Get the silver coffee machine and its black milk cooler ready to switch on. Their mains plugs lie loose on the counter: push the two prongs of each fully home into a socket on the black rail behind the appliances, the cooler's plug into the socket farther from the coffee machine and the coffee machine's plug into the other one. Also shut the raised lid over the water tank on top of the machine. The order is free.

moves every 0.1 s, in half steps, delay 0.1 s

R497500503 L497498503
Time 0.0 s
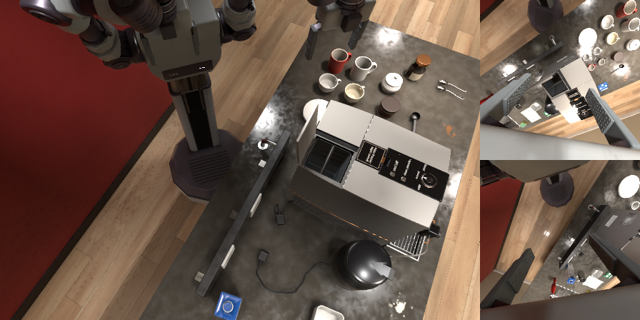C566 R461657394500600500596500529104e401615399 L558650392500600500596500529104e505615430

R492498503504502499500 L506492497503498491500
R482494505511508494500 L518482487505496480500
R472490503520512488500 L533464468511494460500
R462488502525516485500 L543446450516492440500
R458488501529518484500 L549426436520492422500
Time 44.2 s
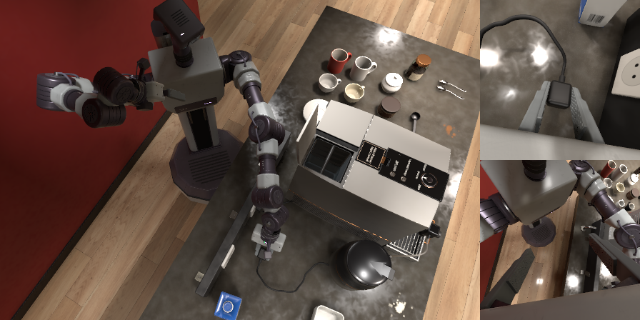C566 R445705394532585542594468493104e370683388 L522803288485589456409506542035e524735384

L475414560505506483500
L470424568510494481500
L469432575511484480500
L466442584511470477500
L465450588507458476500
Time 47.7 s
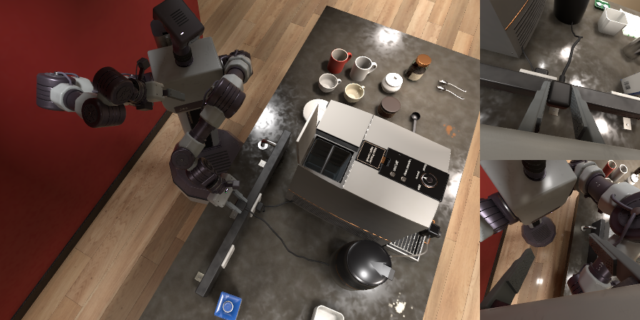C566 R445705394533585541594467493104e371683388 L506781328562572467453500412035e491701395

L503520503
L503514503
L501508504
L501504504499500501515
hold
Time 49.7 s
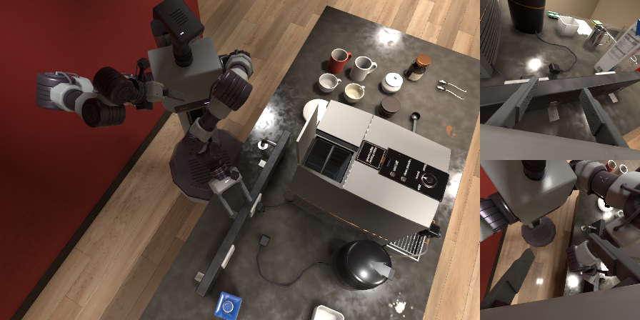C566 R445705394533585542594467493104e371683388 L503782328547552428418494443076e496695398

L497498503480542486500e531518485
L497498503480542486500e542528480
L497500503483540486500
L496500504484534488500
L497498506489524492500
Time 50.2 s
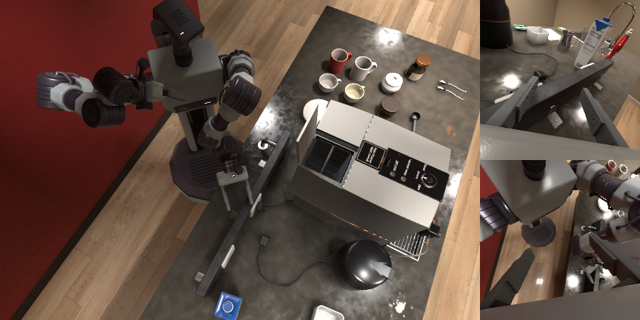C566 R445705394533585542594468493104e371683388 L502782328524535410403498474076e503699395

L497498506491514494500
L499498504496506499500
L499500504
hold
hold
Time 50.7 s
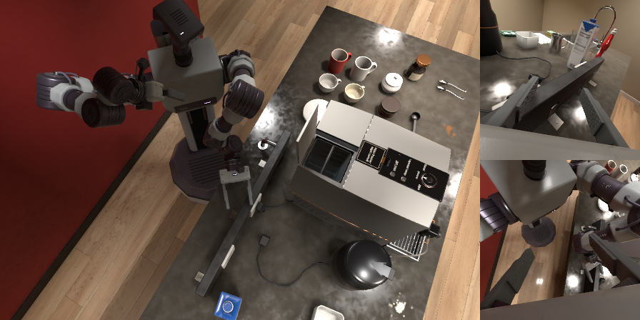C566 R445705394533585541594467493104e370683388 L502782328516531406401500483076e505701394

L507492498504496490500
L514484491511492477497
L522474483523488461500
L529468476535486453496
L541464470546488447500e534476522
L550470468553490448500e536490512
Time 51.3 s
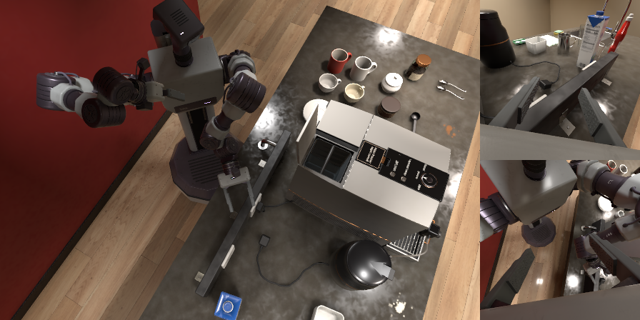C566 R445705394533585542594467493104e370683388 L506778325530538412405524478070e507696398

L557482467562496457500e537500505
L560494464566502469495e538516495
L559510465571508488500e552530486
L553528468571514505497e556550477
L545544471564520526500e556556474
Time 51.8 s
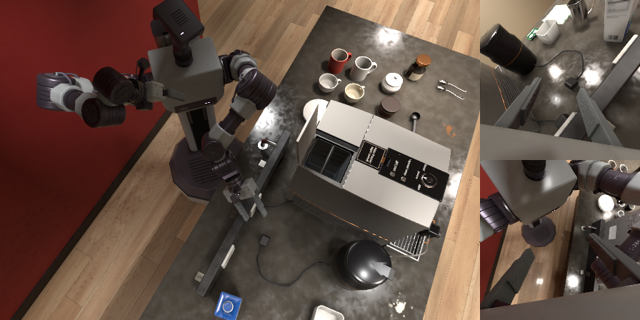C566 R445705394533585541594467493104e371683388 L518775316547564439419558498066e516697399

L532558473556524540500e548566471
L521562476542526552500
L514566477531526555500e539586465
L510566479521522551500e525588466
L507566479513516541500e508588466
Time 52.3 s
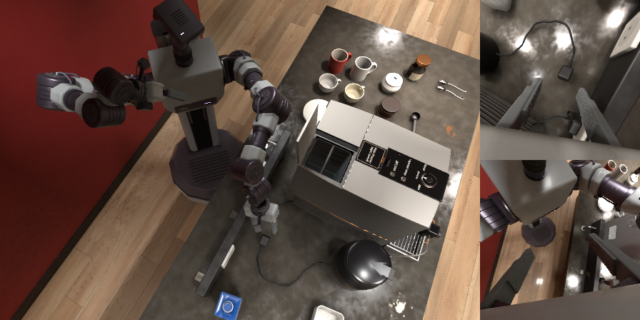C566 R445705394533585541594467493104e370683388 L525787309517592466409528531063e528711393

L503554483506512528500
L500538492502508516500
L499520499500504508500
hold
hold
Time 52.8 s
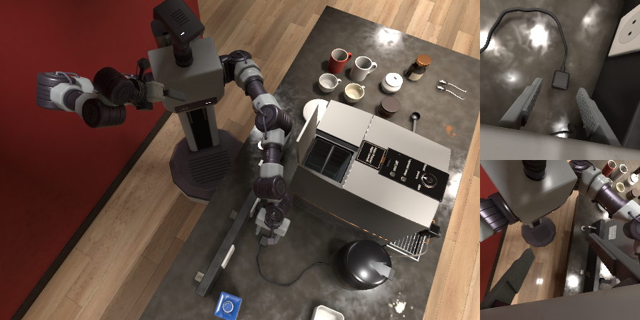C566 R445705394532585542594468493104e370682388 L526800304488596474410501543063e530725388

hold
hold
hold
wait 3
L496516499500500500490
R501502501501502501500 L491534494500500500487
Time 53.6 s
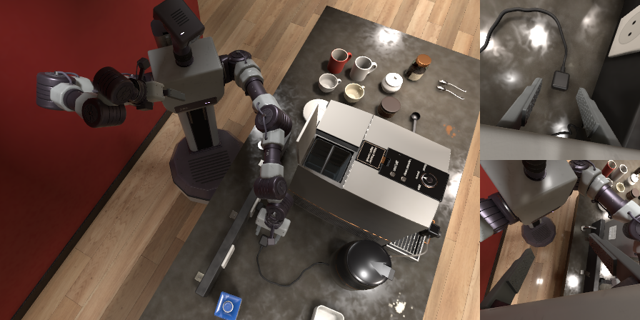C566 R445705394532585541594468493104e370682388 L526800304487596473410500543063e530725388

R507510487511506503500 L489548492
R517520469523514505493 L490544490
R529534444538524509500 L494538492
R539546426550534512486 L496532493500500500470
R544554414560542513500 L497518497
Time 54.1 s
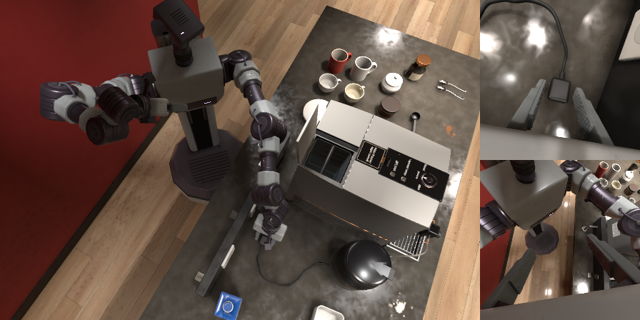C566 R449709387534578552594475477095e372686382 L524810301487596474410500543049e526733385

R548556410562546510488
R551556410562548508500
R554556410559548505488
R555558409554550502500
R557560404551550499488 L502494507500498500500
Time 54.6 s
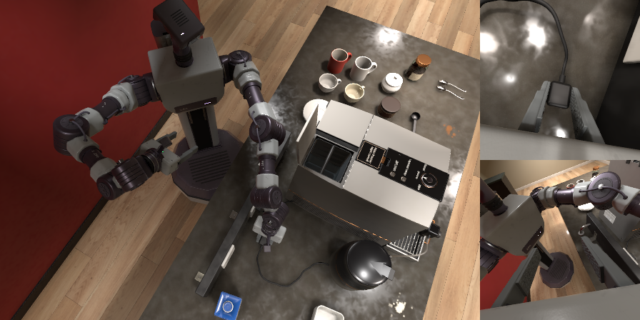C566 R461723365552550570579504439072e375705365 L524812301487596474410500543035e525734384

R558562400547552498500 L500476506499492501500
R556562399544550495487 L499450504499484501500
R555564397537552494500 L496418504499472504500
R555566397532552492487 L487394507499464507500
R554568396525552491500 L478382512499462510500
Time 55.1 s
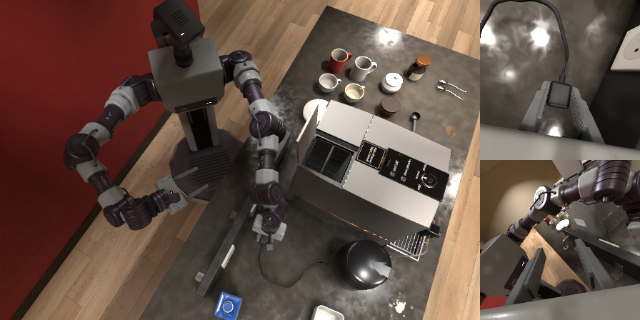C566 R474738340579524556549530418053e377720357 L524802300489595471405498531035e525730385

R554570396521552493488e507558479 L469380517500462511500
R554572393517552494500e504562484 L463384518499464513500
R554570396511550497488 L461388518499466513500
R561570403506548497500 L462398519497470511500
R571560421501542499494e544540484 L469414517497474511500
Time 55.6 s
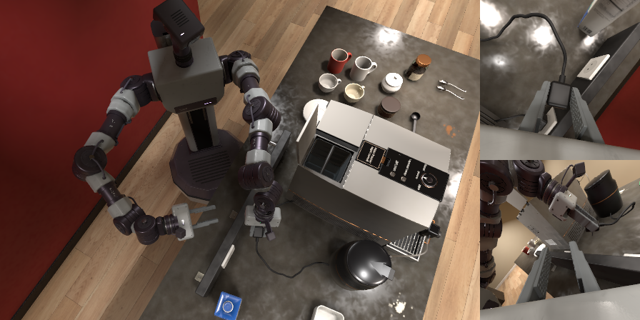C566 R486756315596513524516542411030e379732353 L516774302489594467401489502035e519715388

R580544455500528500500 L476436516497480509500e480470512
R582518490 L485456513497486506500
R568502510 L493476510
R547496515497500500500
R524496510
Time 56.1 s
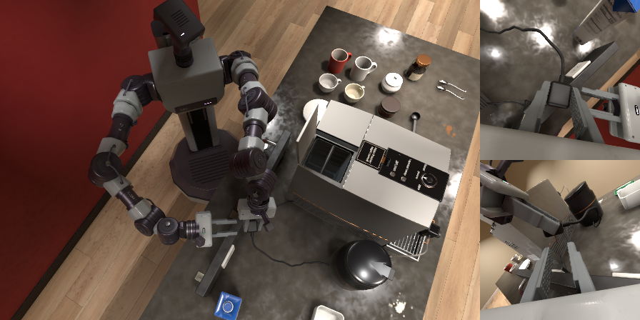C566 R502764307599513509502543410027e389738350 L511762303489593464402484489035e515707392

hold
R500496503500500500500
R499496504
hold
hold
hold
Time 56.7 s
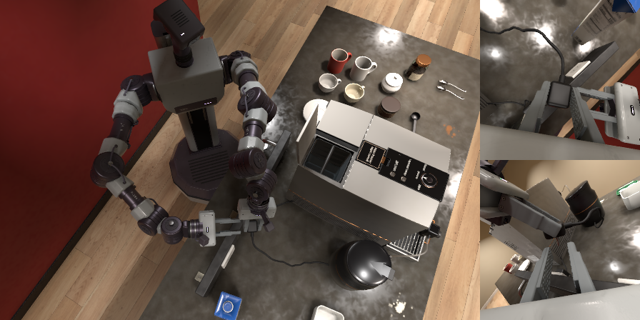C566 R505764308599513509503542409027e392738350 L511762303489593464402484489035e515707391

R500496503 L500500508
hold
hold
L500498508
hold
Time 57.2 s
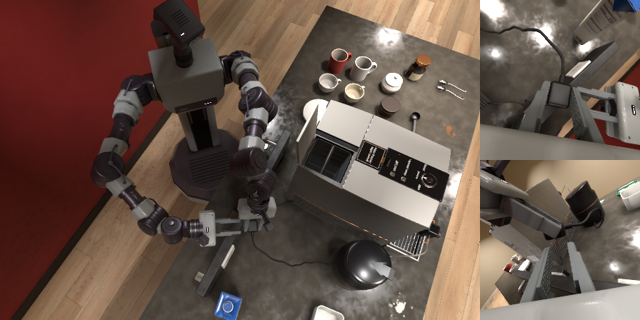C566 R505763308599513509503542409027e392738350 L511762304489593464402484489035e516707392

hold
R520500508500500500497
R540502514499500499495
R554504516
R554506513
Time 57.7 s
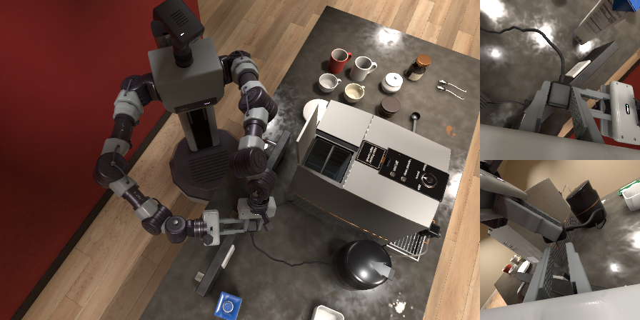C566 R508764309599513509503542409022e394738350 L511762304489593464402484489035e516707392

R547504509
R535502507501500499477
R518498507
R506500506
hold
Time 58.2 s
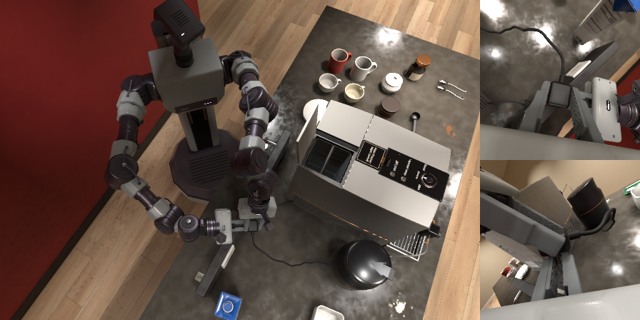C566 R519765310599512510504542409006e402740349 L512762304489593464402484489035e516707392

hold
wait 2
R500498503
hold
hold
L499498507500500500511
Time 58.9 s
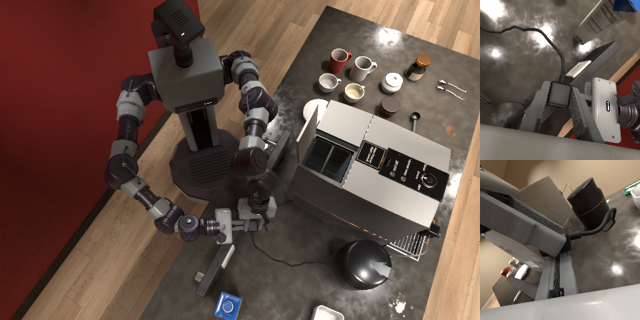C566 R519765310599512509504542409004e402740349 L512762304489593464402484489035e516707392

hold
hold
hold
L500500508500500500511
R500494506501500499500 L502496510501498499500
